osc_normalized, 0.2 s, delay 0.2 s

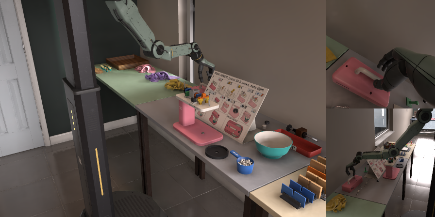R 766 184 944, -1 0 -100, 100 -10 -1, 42, tips 19 26 149, 31 86 150, 8 87 150, -13 48 80. Base. Camera -420 -1374 1549, 44 81 -39, 87 -49 -3

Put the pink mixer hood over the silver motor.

[-0.003, 0.003, -0.087, 0.000, 0.000, 0.000, 0.27, 0.000, 0.000, 0.000, 0.000, 0.000, 0.000, 0.000, 0.000, 0.000, 0.000, 0.000, 0.000, 0.000, 0.000, 0.000]
